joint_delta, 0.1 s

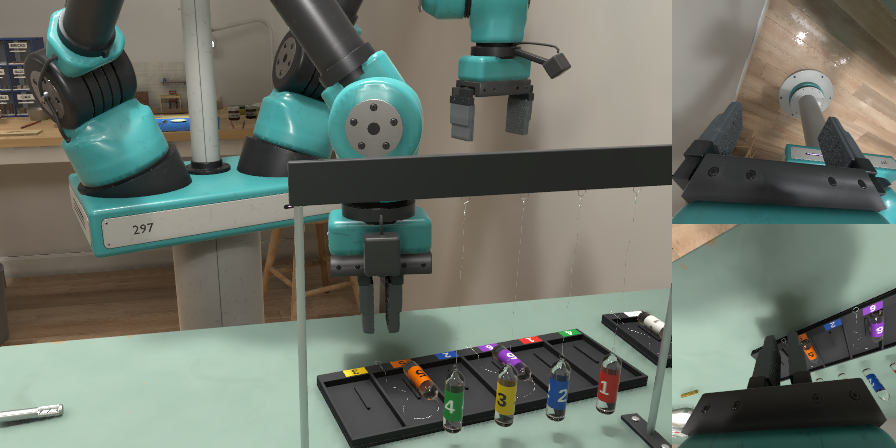R joints -20 55 102 -38 34 -98, 643 -32 54, 6 0 -100, 47 88 2, 13. L joints -2 15 139 -39 33 37, 420 299 182, 0 0 -100, 0 -100 0, 94. Camera 1114 -333 329, -84 45 -31, 48 88 -1

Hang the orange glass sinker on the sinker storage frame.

R504509493540513344500
